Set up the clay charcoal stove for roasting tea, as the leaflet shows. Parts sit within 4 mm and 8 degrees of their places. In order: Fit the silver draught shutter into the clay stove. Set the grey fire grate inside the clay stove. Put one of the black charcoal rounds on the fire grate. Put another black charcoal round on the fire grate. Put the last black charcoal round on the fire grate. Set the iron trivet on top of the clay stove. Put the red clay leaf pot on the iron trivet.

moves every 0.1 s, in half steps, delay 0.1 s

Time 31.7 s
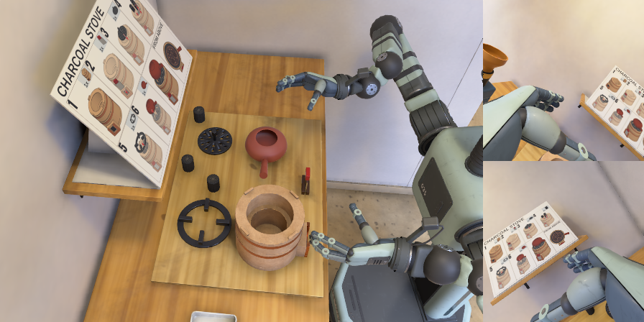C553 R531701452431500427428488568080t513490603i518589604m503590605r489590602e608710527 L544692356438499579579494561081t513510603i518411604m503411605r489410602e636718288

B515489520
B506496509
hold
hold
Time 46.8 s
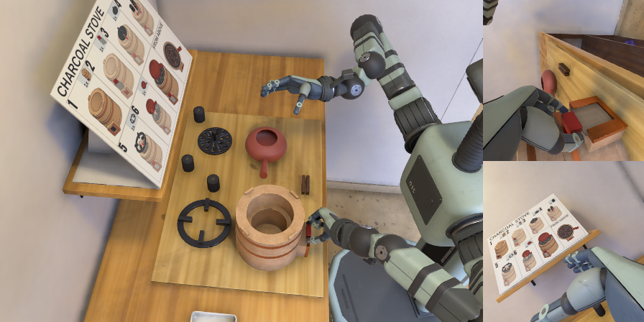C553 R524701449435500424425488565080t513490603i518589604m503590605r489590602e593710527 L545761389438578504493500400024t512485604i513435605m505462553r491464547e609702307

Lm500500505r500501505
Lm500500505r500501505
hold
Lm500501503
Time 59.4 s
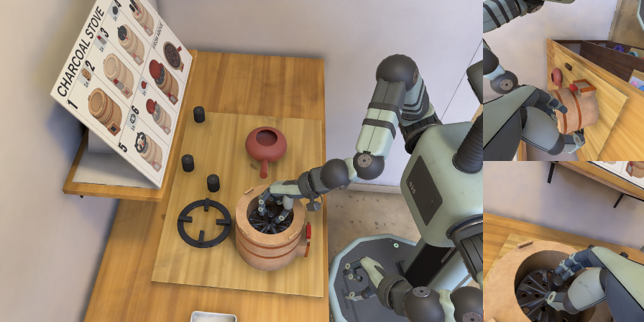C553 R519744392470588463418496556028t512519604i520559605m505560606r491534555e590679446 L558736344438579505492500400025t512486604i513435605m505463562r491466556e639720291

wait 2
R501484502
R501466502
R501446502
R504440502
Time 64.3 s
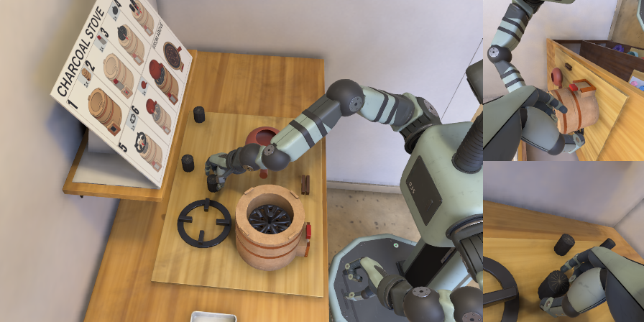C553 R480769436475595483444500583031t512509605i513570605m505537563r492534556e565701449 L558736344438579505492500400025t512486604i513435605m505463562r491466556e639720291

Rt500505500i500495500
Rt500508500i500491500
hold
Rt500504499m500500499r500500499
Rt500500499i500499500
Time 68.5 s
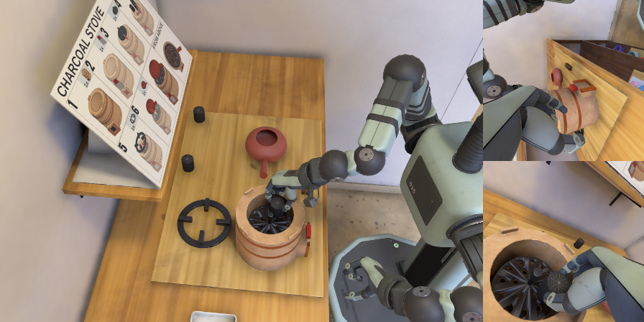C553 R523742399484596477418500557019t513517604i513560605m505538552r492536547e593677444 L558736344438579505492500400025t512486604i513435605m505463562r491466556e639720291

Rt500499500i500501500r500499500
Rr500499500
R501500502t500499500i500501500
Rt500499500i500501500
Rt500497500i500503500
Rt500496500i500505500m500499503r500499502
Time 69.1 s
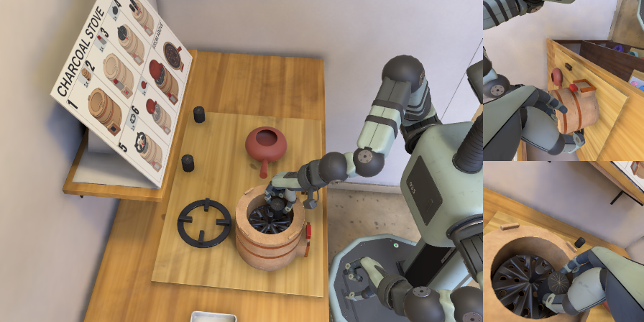C553 R523743399484596477418500557022t512515605i513563605m505538552r492535547e593678444 L558736344438579505492500400025t512486604i513435605m505463562r491466556e639720291

Ri500504500m500499506r500499504
Rm500499507r500499506
Rm500499506r500500506
Rm500500504r500500505
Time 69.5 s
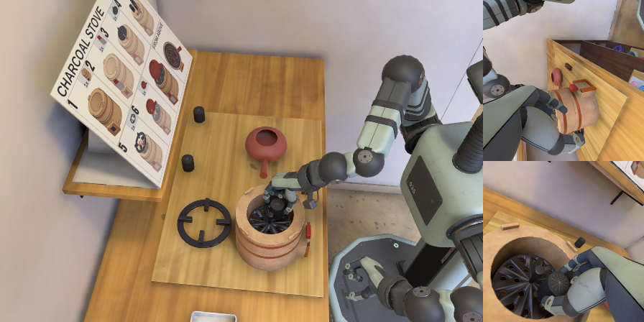C553 R523743399484596477418500557027t512512605i513567605m505537558r492534550e593678444 L558736344438579505492500400025t512486604i513435605m505463562r491466556e639720291

hold
hold
R502474503m500500501
R497450507t500499500i500502500
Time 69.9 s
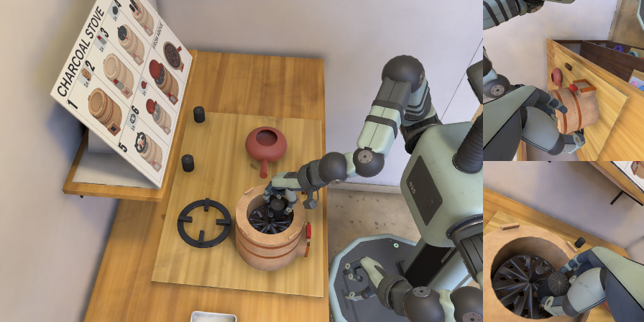C553 R523743399484596477418500557027t512511605i513567605m505536561r492534555e593678444 L558736344438579505492500400025t512486604i513435605m505463562r491466556e639720291

R478438525498498501500t500498500i500503500
R456444548497496502500
R431466573494496502500i500501500
R414490587494494502500
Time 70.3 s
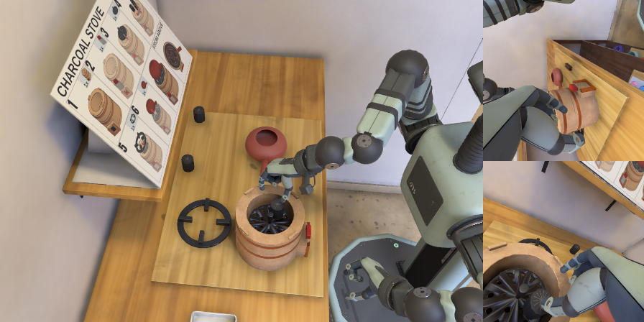C553 R518732403483596476417500556030t512510605i512569605m505536562r492534555e594676448 L558736344438579505492500400025t512486604i513435605m505463562r491466556e639720291

R409518590495494503500e444516566
R413536588493494505500e442524567
R418550585493494505500e444532563
R419556583493492505500
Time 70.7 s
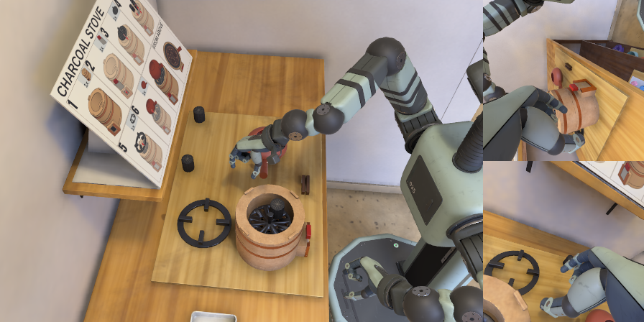C553 R499735421483594471415500553030t512510605i512570605m505536562r492534555e584678461 L558736344438579505492500400025t512486604i513435605m505463562r491466556e639720291

R421560582493494505500
R421562582492494503500
R422562581493494505500
R421564579493494505500
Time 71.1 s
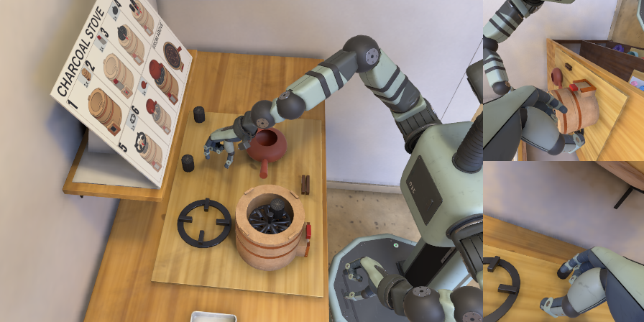C553 R482747438482592466413501549030t512510605i512570605m505536562r492534555e573687473 L558736344438579505492500400025t512486604i513435605m505463562r491466556e639720291

R425562574493494505500
R432558570495494503500
R449544556495496503500
R465530537497498502500
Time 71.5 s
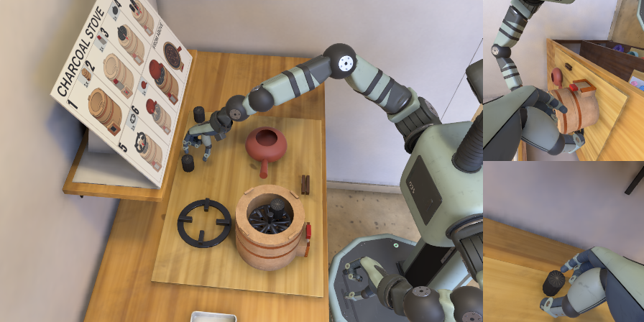C553 R466760454481591462411500545030t512510605i512570605m505536562r492534555e564700480 L558736344438579505493500400025t512486604i513435605m505463562r491466556e639720291

R485512518
R496502505
R503498500
hold
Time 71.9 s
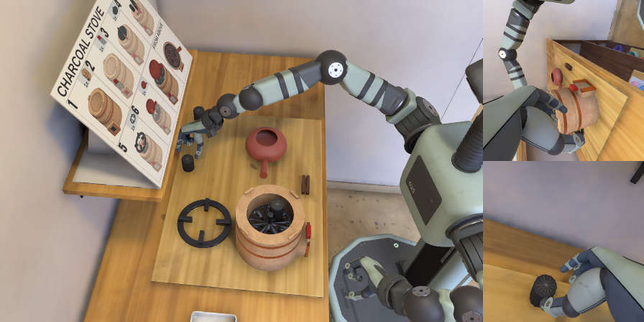C553 R461765459481590461410500544030t512510605i512570605m505536562r492534555e561705481 L558736344438579505492500400025t512486604i513435605m505463562r491466556e639720291

hold
R504504492
R504510485
R503518483
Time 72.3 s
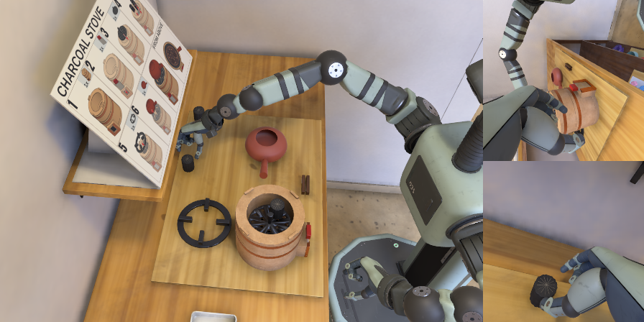C553 R461765458481590461410500544030t512510605i512570605m505536562r492534555e561705481 L558736344438579505492500400025t512486604i513435605m505463562r491466556e639720291

R499520488
R500514493
hold
hold
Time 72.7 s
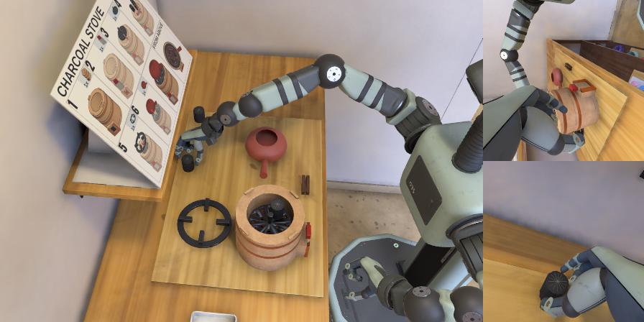C553 R461769455481590461410500544030t512510605i512570605m505536562r492534555e560707479 L558736344438579505492500400025t512486604i513435605m505463562r491466556e639720291

Rt500502500i500499500
Rt500506500i500495500
Rt500509500i500492500
Rt500503500i500492500
Rt500505499
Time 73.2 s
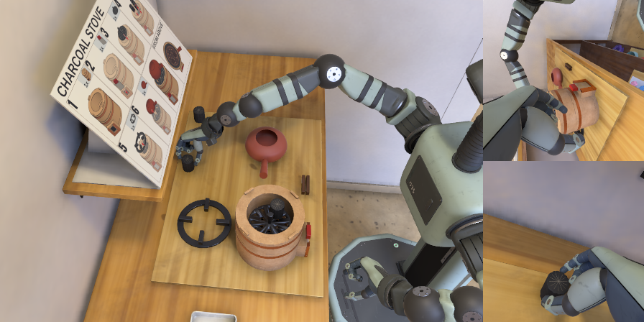C553 R461769455481590461410500544024t512514605i512565605m505536562r492534555e560706479 L558736344438579505492500400025t512486604i513435605m505463562r491466556e639720291

Rt501509498i501491498m500500498r500500498
Rt501512498i501489498m500500497
Rr500500497
Rt500511498i501489498m500500497
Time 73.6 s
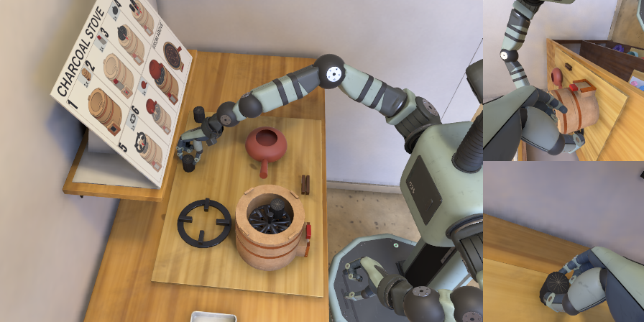C553 R461769455481590461410500544018t513517604i513561605m505536560r492534554e560706479 L558736344438579505492500400025t512486604i513435605m505463562r491466556e639720291

Rt501511498m500500497r500500498
Rr500500498
Rm500500497r500500498
hold
Rm500500498r500500498
R503500500m500500498
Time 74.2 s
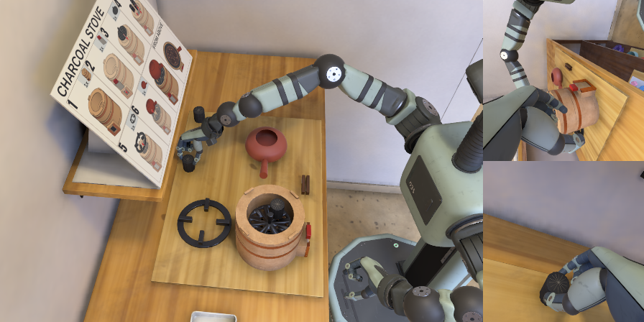C553 R461769455481590461410500544018t513518604i512561605m505536555r492534550e560706479 L558736344438579505492500400025t512486604i513435605m505463562r491466556e639720291

hold
Rm500501498r500501498
hold
hold
R504478499500498500500
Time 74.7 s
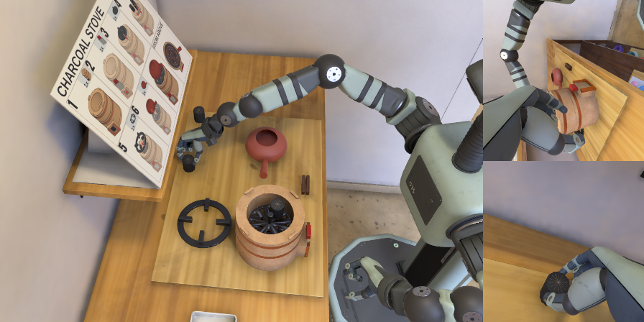C553 R461769455481590461410500544019t513518604i512561605m505537553r492535548e560707479 L558736344438579505492500400025t512486604i513435605m505463562r491466556e639720291

R511456492500496500500
R528436471498488501500
R548432450498480501500
R562430435500474500500
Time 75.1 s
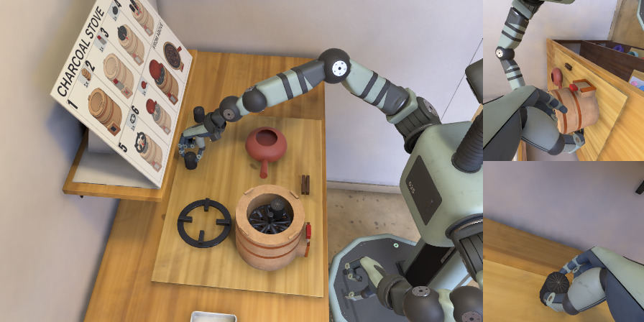C553 R464760451483590459408500539019t513518604i512561605m505537553r492535547e562702479 L558736344439579505492500400025t512486604i513435605m505463562r491466556e639720291

R566430427500472500500
R567430424499472498500 L501500502
R567430424499470498500
R567430424500470500500
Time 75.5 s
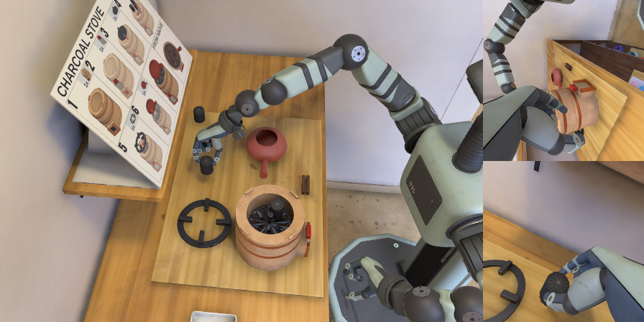C553 R478745435491590457402500520019t513518604i512561605m505537553r492535547e570691480 L558736344438579505492500400025t512486604i513435605m505463562r491466556e639720291

R567428424500470500500
R568430423499470498500
R570434422499470498500
R571444421500470500500
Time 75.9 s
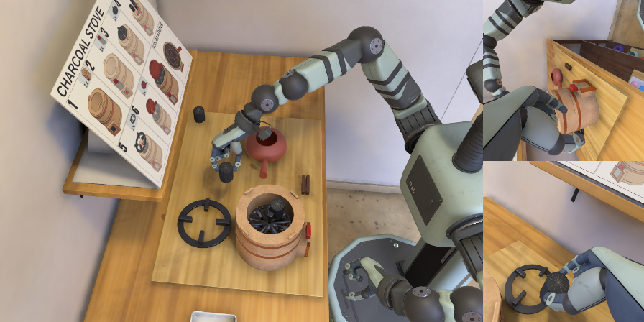C553 R492731418501590456400500498019t513518604i512561605m505537553r492535547e578684478 L558736344438579505492500400025t512486604i513435605m505463562r491466556e639720291

R575458416498468501500
R577478412497468500500
R577496412499468498500
R574512417500470500500
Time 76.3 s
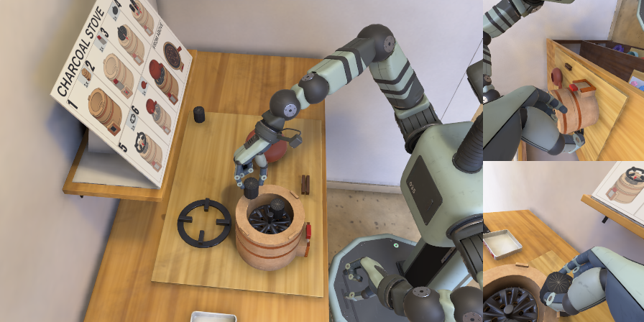C553 R508724400511589457403500475019t513518604i512561605m505537553r492535547e582680474 L558736344438579505492500400025t512486604i513435605m505463562r491466556e639720291

R566520427500474500500e490504482
R550520446499482498500e488506486
R533514467497488500500
R517508486
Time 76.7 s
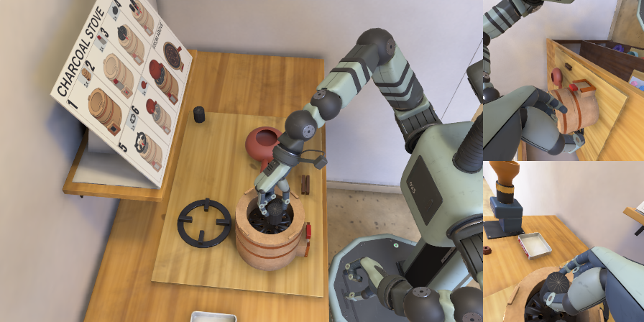C553 R520727385518589459408500460019t513518604i512561605m505537553r492535547e582679470 L558736344438579505492500400025t512486604i513435605m505463562r491466556e639720291

R508502497500498500500
hold
hold
R499518506501500504500
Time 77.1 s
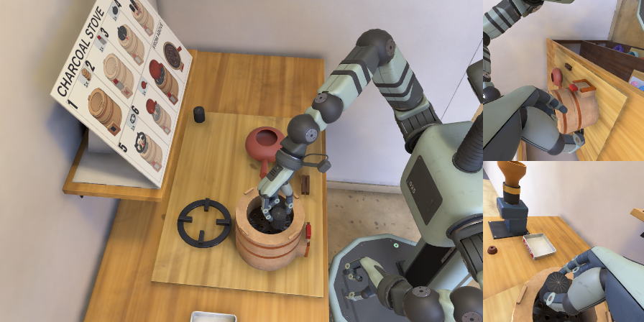C553 R522728384519589459409500458019t513518604i512561605m505537553r492535547e582680470 L558736344438579505492500400025t512486604i513435605m505463562r491466556e639720291

R496538508502500506500t500511498r500501499
R496556508
R499560506
R502550503
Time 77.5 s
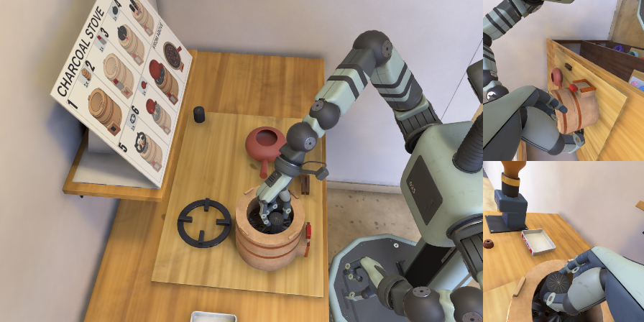C553 R521737385516590460409498458019t512518604i512561605m505537553r492536546e580681470 L558736344438579505492500400025t512486604i513435605m505463562r491466556e639720291

R502530503t500508499i501492499
R502514503t500503500i500497500
Rt500499500i500501500
hold
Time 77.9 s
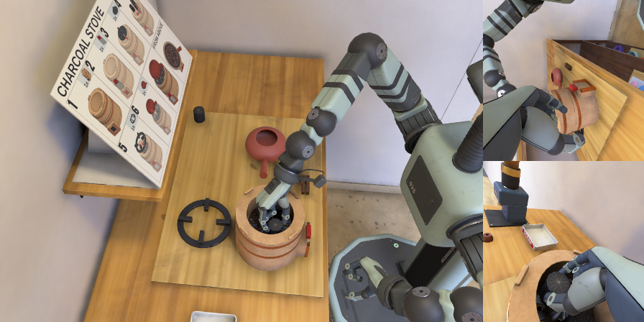C553 R521743385516590460409498458019t512517604i512562606m505537553r492536546e578683470 L558736344438579505492500400025t512486604i513435605m505463562r491466556e639720291

Rt500499500
Rt500499500i500501500
Rt500497500i500503500
Rt500495500i500505500
Rt500496500i500504500m500500502r500499501
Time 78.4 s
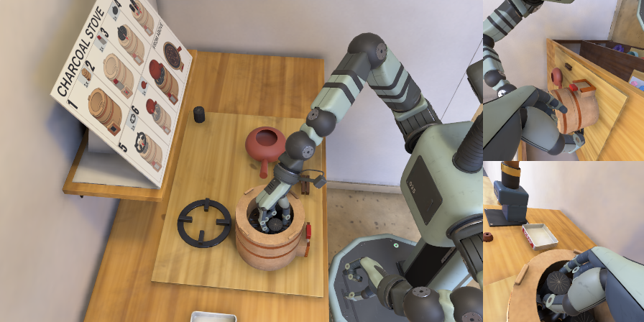C553 R521743385516590460409498458023t512515604i512564605m505537553r492536546e578683470 L558736344438579505492500400025t512486604i513435605m505463562r491466556e639720291

Ri500502500m500499505r500499504
Rt501499500m500500505r500497505
Rt501500500m500500505r500498506
Rm500500505r500499505
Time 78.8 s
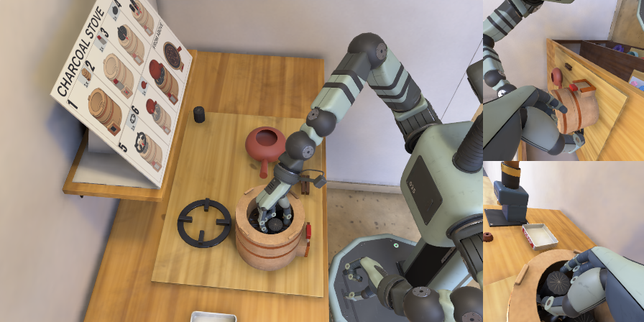C553 R521743385516590460409498458028t512511604i512567605m505537557r492534550e578683470 L558736344438579505492500400025t512486604i513435605m505463562r491466556e639720291

hold
Rm500500503r500501502
R502494503
R501474502r500500501
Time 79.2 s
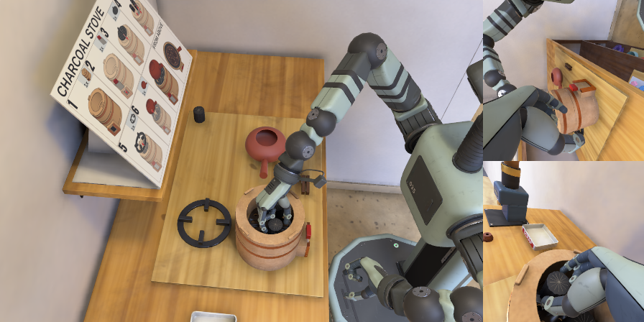C553 R521743385516590460409498458027t513512604i512567605m505537562r492534555e578683470 L558736344438579505492500400025t512486604i513435605m505463562r491466556e639720291

R499452506501498502500t500498500i500501500
R491444529506496505500i500502500
R478448559512492511500t500498500
R464460591516488516500
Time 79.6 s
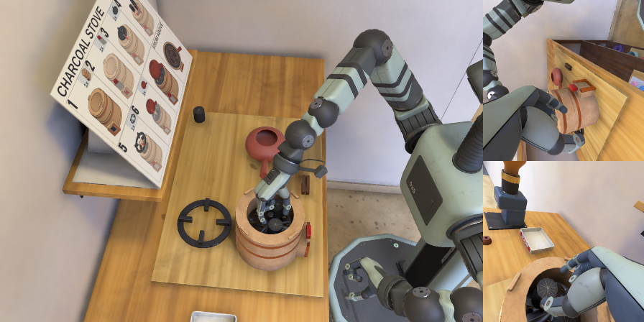C553 R519734389515592463410497456029t512510604i512568605m505537562r492534555e580680471 L558736344438579505492500400025t512486604i513435605m505463562r491466556e639720291

R455476610521484520500t500499500
R450492618522482521500
R450506618522482521500
R452518616522482521500
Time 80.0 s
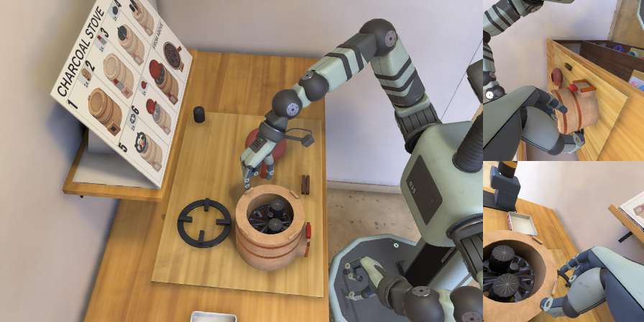C553 R509730411504598478416492446031t512509604i512569605m505537562r492534555e584679478 L558736344438579505492500400025t512486604i513435605m505463562r491466556e639720291

R454526615523482523500
R455534614523482523500
R456540611523484523500
R456544611522484521500
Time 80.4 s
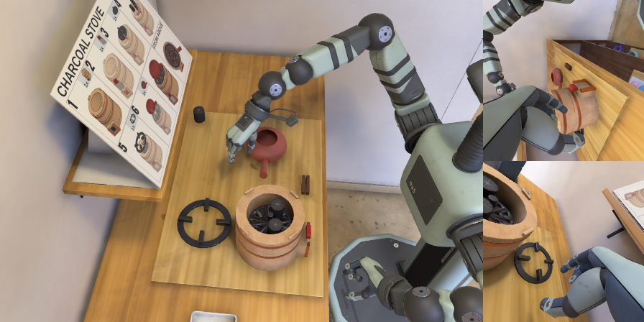C553 R498737436490599495426489434031t512509604i512569605m505537562r492534555e585680486 L558736344438579505492500400025t512486604i513435605m505463562r491466556e639720291

R458544610524484520500e484526533
R455546610524482520500e481530533
R455548610522482521500
R455548610523482523500
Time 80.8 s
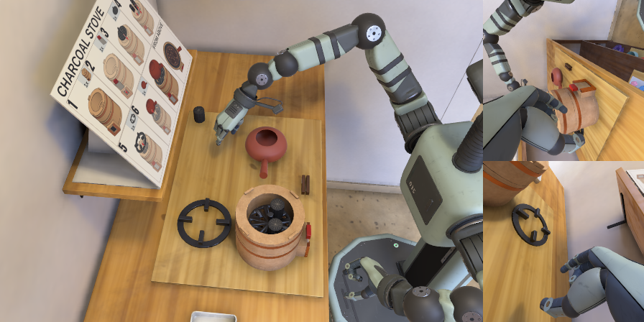C553 R488746459475596509436491424031t512509604i512569605m505537562r492534555e582685493 L558736344438579505492500400025t512486604i513435605m505463562r491466556e639720291

R458548610523484523500
R456548609522484521500
R458548607520484522500
R459548602520484522500
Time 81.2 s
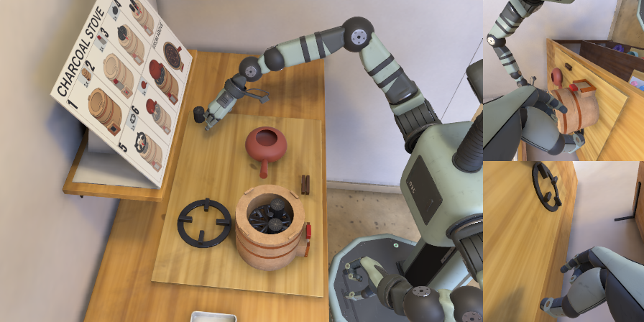C553 R478757482459589520447494416031t512509604i512569605m505537562r492534555e578692499 L558736344438579505492500400025t512486604i513435605m505463562r491466556e639720291

R462544592519484521500
R472532571515488514500
R483522549511494509500
R493508522
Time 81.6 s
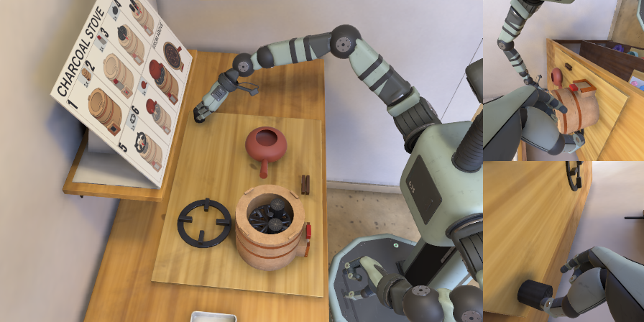C553 R470765500446580526455499411031t512509604i512569605m505537562r492534555e573702504 L558736345438579505492500400025t512486604i513435605m505463562r491466556e639720291

R499500506501498502500
hold
hold
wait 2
R503498498
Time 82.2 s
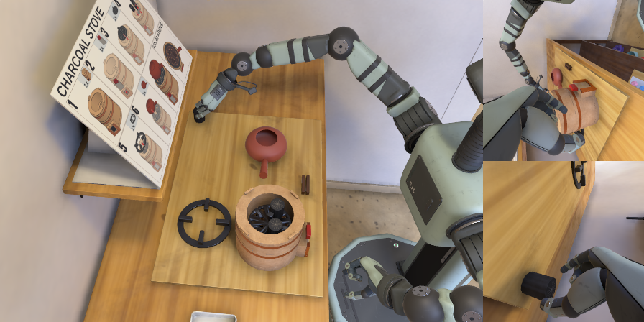C553 R470766502445579527456500410031t512509604i512569605m505537562r492534555e572704505 L558736345438579505492500400025t512486604i513435605m505463562r491466556e639720291

R502498496
hold
hold
hold
R500504507
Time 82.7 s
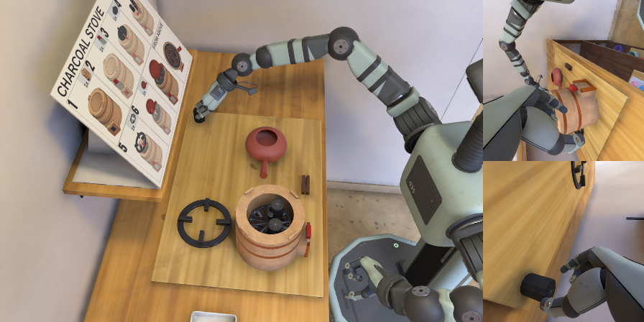C553 R470766501445579527456500410031t512509604i512569605m505537562r492534555e572704505 L558736344438579505492500400025t512486604i513435605m505463562r491466556e639720291

R498510514
R493516515
R491518511
R495512506
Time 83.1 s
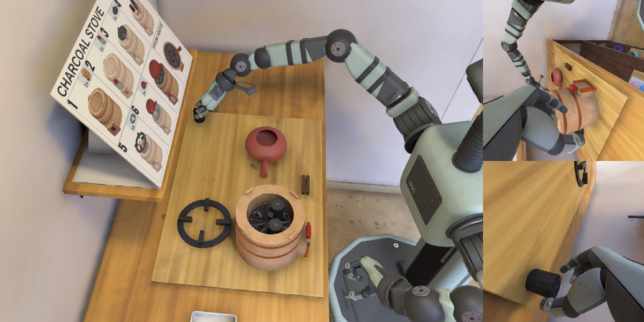C553 R468768504445579527457500410031t512509604i512569605m505537562r492534555e570707505 L558736345438579505492500400025t512486604i513435605m505463562r491466556e639720291

hold
hold
Rt500502500i500498500
Rt500506500i500495500
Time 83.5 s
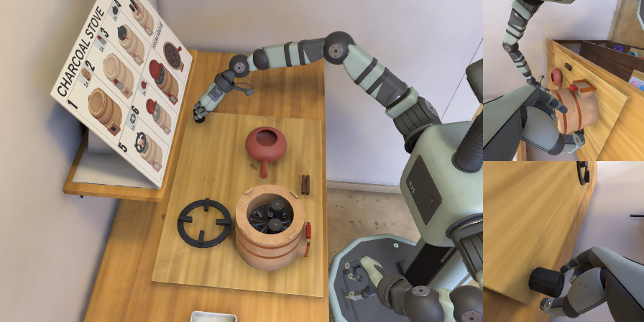C553 R468769504445579527456500410031t512509604i512569605m505537562r492534555e569708505 L558736344438579505492500400025t512486604i513435605m505463562r491466556e639720291

Rt500509500i500491500
Rt500501500i500499500
Rt501505499i501494499m500500499r500500499
Rt501500500i500498500m500499500r500500501
Rt500504500i500495500r500500501
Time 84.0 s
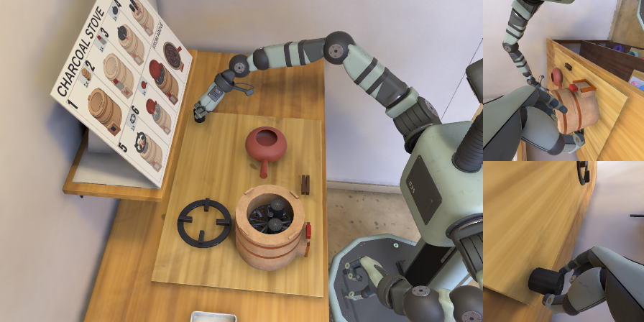C553 R468769504445579527456500410022t512515604i513563605m505537562r492534555e569708505 L558736344438579505492500400025t512486604i513435605m505463562r491466556e639720291

Rt500501500i500499500m500500501
Rt500506499i501495499m500500499r500500498
Rt500507499i501493499m500500497
Rt500509499i501491499
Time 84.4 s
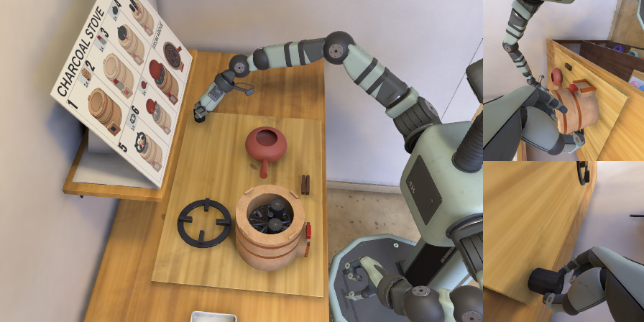C553 R468769504445579527456500410020t513516604i513561605m505536562r492534556e569708505 L558736344438579505492500400025t512486604i513435605m505463562r491466556e639720291

Rm500500497r500500497
Rt501509499i501491498m500500497
hold
Rt501510498i501490498m500500497r500500498
R502496499r500500498
R503478498t501511498m500500497r500500498
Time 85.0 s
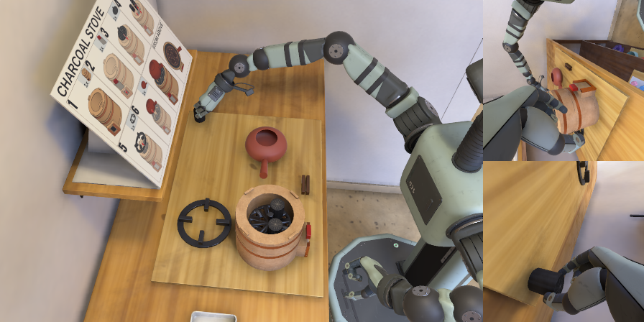C553 R468769504445579527456500410018t513517605i513560605m505536557r492534551e569708505 L558736344438579505492500400025t512486604i513435605m505463562r491466556e639720291

R506458491r500500498
R516450464501498502500i501489498m500501498r500501498
R529454436500494500500
R537454413500492500500e528446481
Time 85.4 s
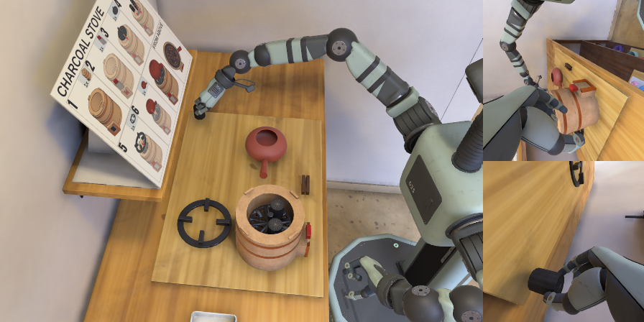C553 R469763501445579527457500410018t513517604i513560605m505536554r492534549e571704504 L558736345438579505492500400025t512486604i513435605m505463562r491466556e639720291

R542454403500492500500t501511498m500501499r500501499
R544452396500490500500i501489497
R544452396500490500500i501488497
R543452397500490500500
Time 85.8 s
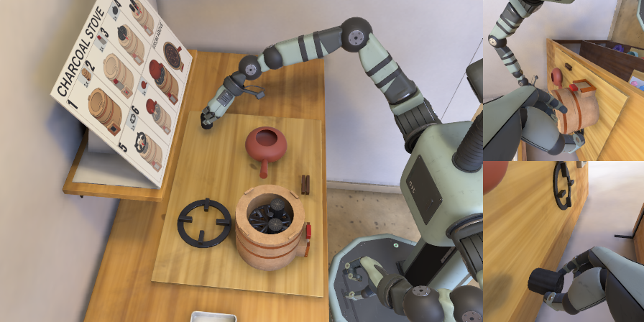C553 R476754481443579523463500407019t513517604i513560605m505538553r492535548e578692499 L558736344438579505492500400025t512486604i513435605m505463562r491466556e639720291

R543452397500490500500
R543452397500490500500
R543452397500490500500
R543452397498490501500e522474462
